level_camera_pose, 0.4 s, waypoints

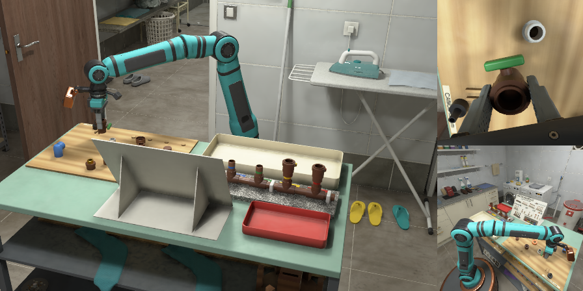R -471 865 1873, 0 100 0, -2 0 -100, 43. Base. Camera 1811, 1 46 89, 100 -2 0
R382716718500600500498500400043 B500500500

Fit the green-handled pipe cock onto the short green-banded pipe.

R418705697500600500528500404033
